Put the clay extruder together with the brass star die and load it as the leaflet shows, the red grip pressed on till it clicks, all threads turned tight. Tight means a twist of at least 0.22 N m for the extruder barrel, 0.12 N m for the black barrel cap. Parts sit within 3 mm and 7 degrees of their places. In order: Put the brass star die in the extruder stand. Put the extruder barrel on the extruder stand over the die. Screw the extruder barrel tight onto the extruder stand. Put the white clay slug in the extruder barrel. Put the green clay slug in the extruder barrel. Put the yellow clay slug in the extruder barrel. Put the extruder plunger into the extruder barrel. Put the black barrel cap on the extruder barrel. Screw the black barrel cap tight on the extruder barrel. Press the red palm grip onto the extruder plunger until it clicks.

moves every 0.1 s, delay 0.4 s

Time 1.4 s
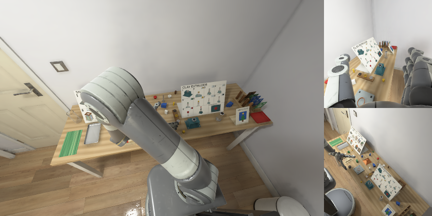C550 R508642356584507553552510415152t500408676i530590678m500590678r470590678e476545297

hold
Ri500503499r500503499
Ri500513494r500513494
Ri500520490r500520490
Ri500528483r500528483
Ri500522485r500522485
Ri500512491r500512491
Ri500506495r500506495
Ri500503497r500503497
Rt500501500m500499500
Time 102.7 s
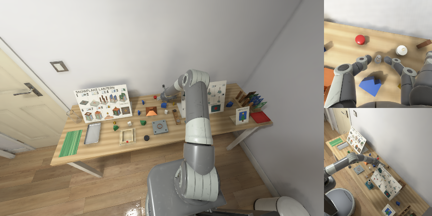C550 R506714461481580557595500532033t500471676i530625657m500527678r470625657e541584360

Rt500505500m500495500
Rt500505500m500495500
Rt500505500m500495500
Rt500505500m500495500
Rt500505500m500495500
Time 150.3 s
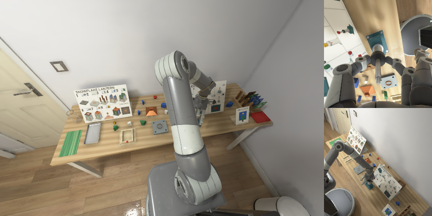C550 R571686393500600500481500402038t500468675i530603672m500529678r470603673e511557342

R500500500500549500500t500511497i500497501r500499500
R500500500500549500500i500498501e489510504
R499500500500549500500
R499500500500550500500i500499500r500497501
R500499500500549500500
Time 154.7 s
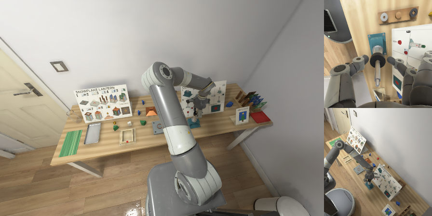C550 R570686394500600500497500600052t500462676i530623659m500536678r470623658e498569345

R500499500500451500500r500503497e512488495
R499500500500451500500
R500499500500451500500
R501499500500451500500
R500500500500451500500
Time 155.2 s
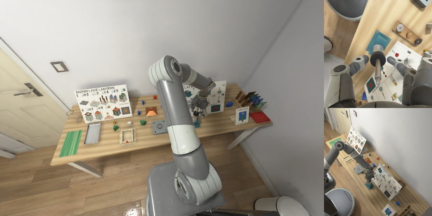C550 R571686393500600500430500571052t500462676i530622659m500537678r470623659e505562344

R500500500500450500500
R500500500501449500500
R500500500501449500500
R500500500500449500500
R500500500500451500500
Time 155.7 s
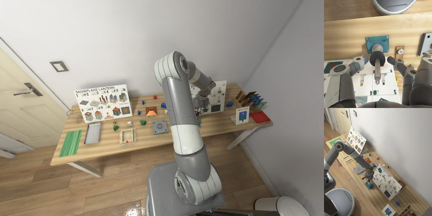C550 R571686393500600499401500484052t500462676i530622659m500537678r470623659e511558342

R500499500500459500500
R500499499500471500500
R500500500500485500500
R500500500
hold
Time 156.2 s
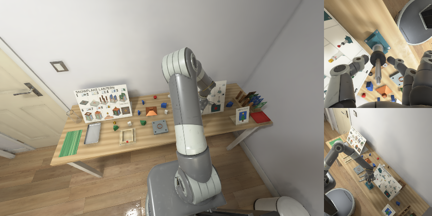C550 R571686393500600500456500410052t500462676i530622659m500537678r470623659e517553340

hold
Rt500504500i500502498m500495500r500502498
hold
Rt500504500m500495500
Rt500504500i500503497m500495500
Rt500504500m500495500
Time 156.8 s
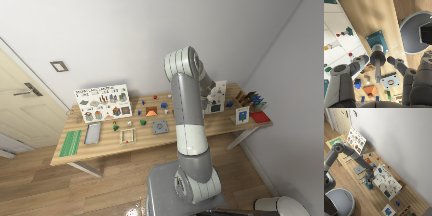C550 R571686393500600500474500403052t500462676i530622659m500537678r470623659e519552340

R500500500500503500500t500499500m500495500
R500500500500514500500t500503499i500503497m500494498r500502498
R500500500500528500500t500507498i500499500m500488496r500499501
R499500501501540500500t500512497i500495504m500483494r500495504
R500500500500547500500i500493505m500484495r500492506
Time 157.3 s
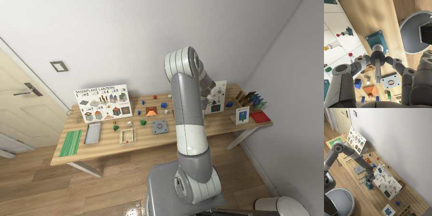C550 R571686393500600500474500403041t500466676i530621660m500531678r470621660e519552339

R500500500500550500500t500511497i500495504r500492506
R501501499500550500500i500497502r500492506e482513506
R500500500500549500500i500499501r500492505
R500500501499549500500e484514506
R500500501500546500500i500498501r500497502e482516506
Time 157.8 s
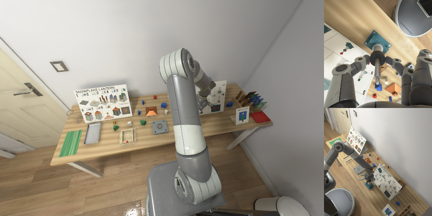C550 R570686394500600500426500433038t500467675i530613667m500528677r470616664e514555341

R500500501500539499500r500495503
R500501500500527500500
Ri500496502r500497501
R501500502500503500500i500495503r500498501
Ri500495503r500498501
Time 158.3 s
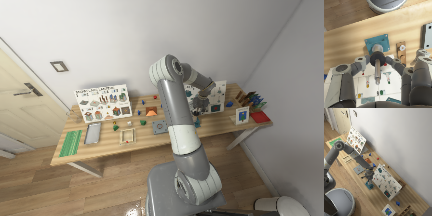C550 R571686393500600500402500519038t500467675i530608670m500529677r470606671e505562344

Ri500496502r500496502
R500500500
hold
Ri500497501r500498501
hold
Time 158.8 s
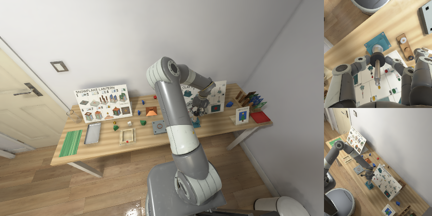C550 R571686393500600500409500542038t500467675i530603673m500528677r470601674e504564344

R500500500
Ri500497501r500499500
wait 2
Rt500508498m500489497r500499500
Rt500502499i500501500m500497499r500500501
Rt500499500m500501500r500501500
Rt500498500m500502500
Rt500497500m500503500
Rt500496500m500504500
Rt500496500
Rt500498500i500511494m500504500r500510494
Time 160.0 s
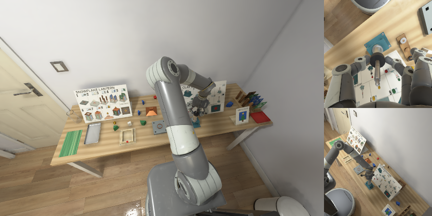C550 R570686393500600500409500542041t500466675i530596676m500530677r470597676e503563344

Ri500517490r500516491
Ri500518489r500520487
Ri500516489r500515489
Rt500499501i500512490r500511491
Ri500509493r500508493
R500500500500497500500m500501500
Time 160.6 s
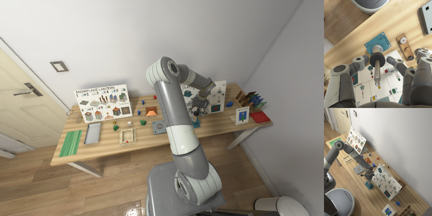C550 R570686393500600500409500542050t500462675i530608669m500535678r470609669e503563344

R501500502500487500500i500503498
R502500503500475500500r500502499
R501500502500464500500
R500500500500456500500
R500500499500453500500
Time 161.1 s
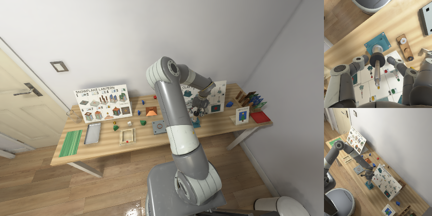C550 R570686393500600500407500538052t500461676i530625657m500536678r470623658e503563344

R500500500500453500500
R500499500500453500500
R500500500500453500500
R500500500500453500500
R500500500500453500500
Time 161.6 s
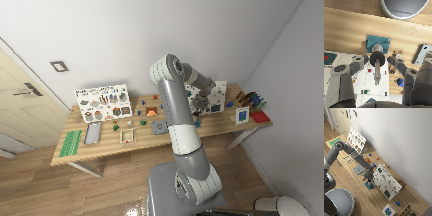C550 R571686393500600500404500472052t500461676i530625657m500536678r470625657e507561343

R500500500500453500500
R500499499500453500500
R500499500500453500500
R500500500500453501500
R500500500500453501500
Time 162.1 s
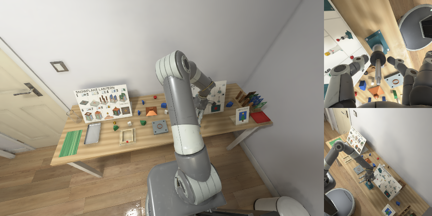C550 R571686393500600499472500404052t500461676i530625657m500537678r470625657e512557342

R500497500500457500500
R500487500501470500500
R500476500501483500500
R500466499500486500500
R499460500499485500500
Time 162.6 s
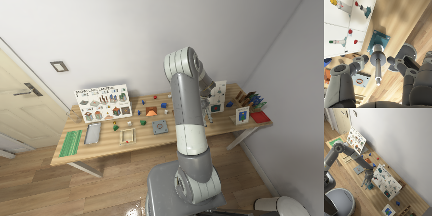C550 R571686393500600499551500414052t500461676i530625657m500537678r470625657e518553340

R499459501500486500500
R496461502501488499500
R484465508503491498500
R471471515506493497500
R461479521507494496500
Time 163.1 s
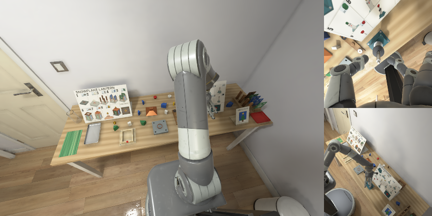C550 R571669394500600500583500445052t500461676i530625657m500537678r470625657e521544331

R456487524508494496500
R455493528508495497500
R455497529507496497500
R456500531506496498500
R456503532505496498500
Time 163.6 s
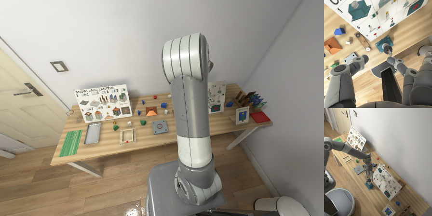C550 R557653401505599511591500459052t500461676i530625657m500537678r470625657e516536318

R456506532505497498500
R457509532506498499500
R457511531506497499500
R457513529507496498500
R457517526508496498500
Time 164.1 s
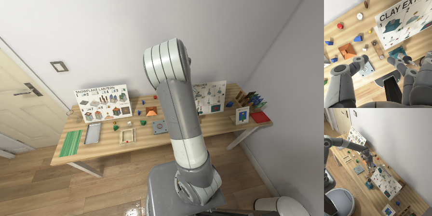C550 R533653418509597522594499466052t500461676i530625657m500537678r470625657e505539318

R458521525508496498500
R462527526508496498500
R467531528509496498500
R473534531509497498500
R478535533509498499500
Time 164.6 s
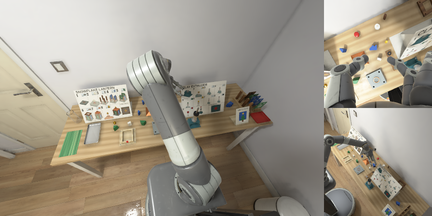C550 R511659433510594532596500471052t500461676i530625657m500537678r470625657e493549324

R482537535508499499500
R485538535508499499500
R486538535508499499500
R488538535508499499500
R489539532509499499500
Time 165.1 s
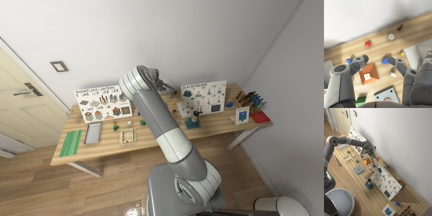C550 R493678451512587547597499477052t500461676i530625657m500537678r470625657e481566332

R491538527509499499500
R494531517507499499500
R499522508505499499500
R501511503
hold
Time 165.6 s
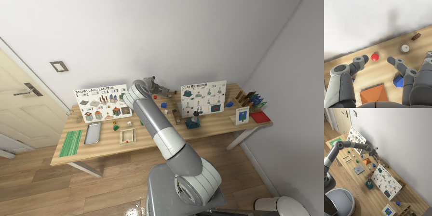C550 R486697468513581557598500478052t500461676i530625657m500537678r470625657e476592343

hold
hold
hold
hold
R501500501
hold
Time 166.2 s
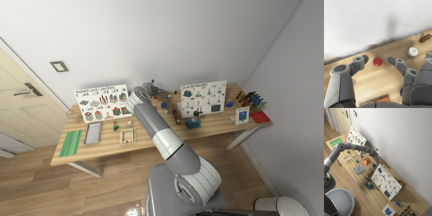C550 R484707474513577563598500479052t500461676i530625657m500537678r470625657e474604345

R501500500
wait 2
R500510499
R500521498
R500526498
R500524499
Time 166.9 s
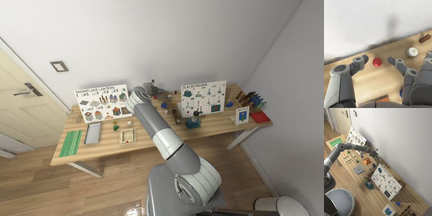C550 R484707474513577563598500479052t500461676i530625657m500537678r470625657e474604345

R500519500
R500515500
hold
R500502500
hold
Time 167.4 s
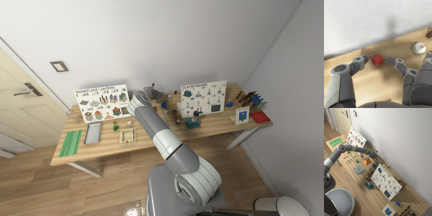C550 R484718473514577563598500479052t500461676i530625657m500537678r470625657e474611346

hold
hold
hold
Rt500506500m500496501
hold
Rm500496500
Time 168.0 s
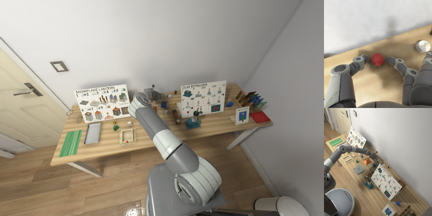C550 R484721473513577563598500479052t500461676i530625657m500537678r470625657e475614347

Rt500506500m500494500
Rt500506500m500494500
Rt500506500m500495500
Rt500506500m500495500
Rt500506500m500494500
Rt500503499m500495499
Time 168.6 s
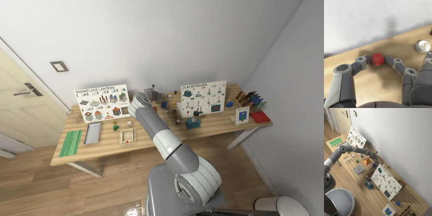C550 R484721473513577563598500479039t500468676i530625657m500531678r470625657e475614347

Rt500508497i500497503m500486495r500496503
Rt500513495i500493506m500478492r500492506
Rt500514494i500492507m500477491r500493506
Rt500515495i500492506m500477492r500492506
Ri500492506r500492506
Ri500492506r500492506
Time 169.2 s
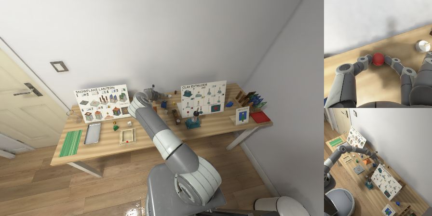C550 R484721473513577563598500479031t500473676i530624657m500527679r470624658e475614347

Ri500492505r500492505
Ri500493504r500492505
R499493500i500497502r500492505
R500481499i500494503r500492505
R503466495500501501500r500492505
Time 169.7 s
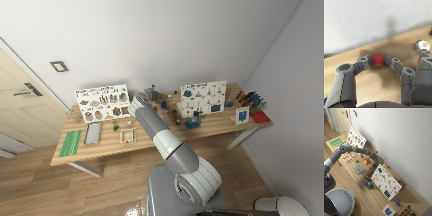C550 R484721473514577563598500479029t500474676i530612667m500526678r470614666e474614347

R507455488500503500500i500496502r500492504
R511453479500504500500i500496502r500493503e494451484
R515457471500504500500
R519462465499505500500i500496502r500496502
R521468460499506500500
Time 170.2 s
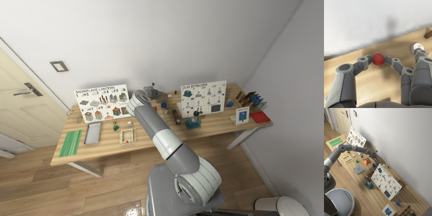C550 R485713472514577563598500479029t500474676i530602673m500526678r470604672e474607345

R523471458499506499500
R524474457499506499500
R525475457500505500500
R526475457500505500500
R527475457499505499500
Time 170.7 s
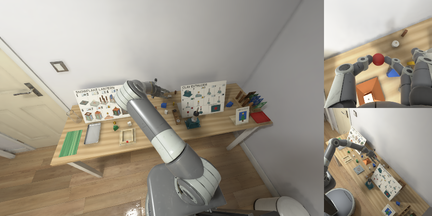C550 R492693458517576562596501472029t500474676i530598675m500526678r470596676e471580333

R527475458499504499500
R529474460
R533474462499502499500
R535474464
R535474466
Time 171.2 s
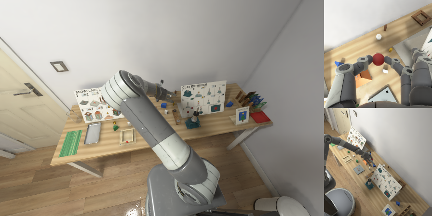C550 R506677432523576560593501463029t500474676i530597676m500526678r470595676e473560318

R539475468
R542478469
R544483470500502500500
R546488472500504500500
R548493473499505500500e531486488
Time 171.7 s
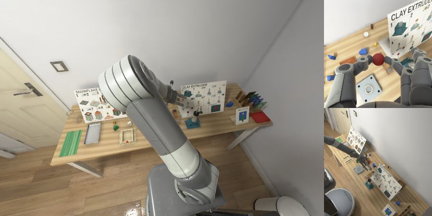C550 R522664413525576559592500461029t500474676i530597676m500526678r470595676e485541303

R549497473499506499500e531488491
R546501475500507499500
R539506479500507500500
R528511486500506500500
R515515493
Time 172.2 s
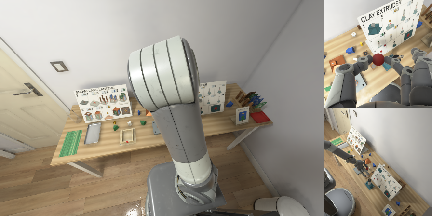C550 R547654395527577558590500457029t500474676i530597676m500526678r470595676e505528292

R505515498500502499500
R500510499
hold
hold
hold
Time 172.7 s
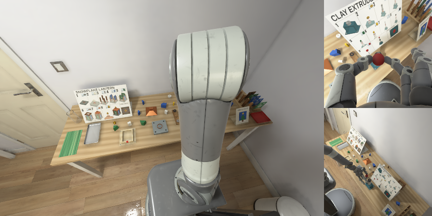C550 R565658385533577555586501448029t500474676i530597676m500526678r470595676e519525294

hold
hold
R500500500
hold
hold
R505500508
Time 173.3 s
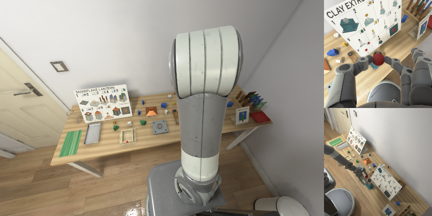C550 R565661385534576555585500447029t500474676i530597676m500526678r470595676e519526297

R509501515e509503513
R511503517e512503515
R510503514e511503513
R505501508
R501500503
hold
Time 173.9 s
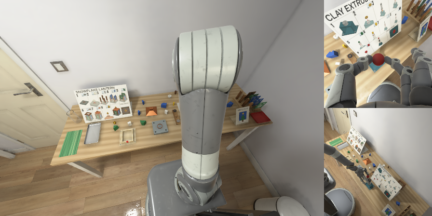C550 R568661389534576555585500447029t500474676i530597676m500526678r470595676e520527299

hold
Rt500517494i500499500m500473489
R500502499t500518494m500470488
R500504499t500519493i500498500
R500505500
R500505500e507501504
R500505500e509501504
